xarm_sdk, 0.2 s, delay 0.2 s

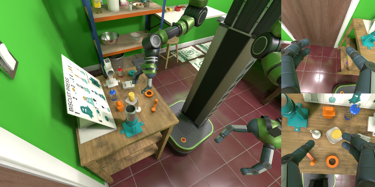R 481 -121 150, 48 -7 -88, 3 -99 10, 61, tips 0 -40 145, 12 38 147, -12 39 147. L 436 354 243, 81 -9 -57, -11 -99 0, 82, tips 0 50 146, 12 -49 147, -12 -49 147. Base. Camera 743 302 662, -36 -55 -76, -85 53 1
right.set_servo_cartesian([480.8, -121.0, 150.0, 173.7, -28.3, 4.7])
right.set_gripper_position(414)
right.move_thumb(0.0, -39.8, 145.5)
right.move_index(11.5, 38.5, 146.6)
right.move_middle(-11.5, 38.9, 146.9)
left.set_servo_cartesian([436.2, 353.8, 243.4, 179.9, -55.1, -6.5])
left.set_gripper_position(551)
left.move_thumb(0.0, 50.1, 145.7)
left.move_index(11.5, -48.8, 147.0)
left.move_middle(-11.5, -48.8, 147.0)
base.move(0.0, 0.0, 0.0)

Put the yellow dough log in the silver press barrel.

right.set_servo_cartesian([472.0, -160.6, 112.4, 178.2, -52.8, 0.8])
right.set_gripper_position(416)
right.move_thumb(0.0, -39.5, 145.5)
right.move_index(11.5, 38.6, 146.5)
right.move_middle(-11.5, 39.3, 147.0)
left.set_servo_cartesian([436.8, 354.3, 242.9, 180.0, -54.9, -6.5])
left.set_gripper_position(556)
left.move_thumb(0.0, 50.3, 145.7)
left.move_index(11.5, -49.2, 147.0)
left.move_middle(-11.5, -49.2, 147.0)
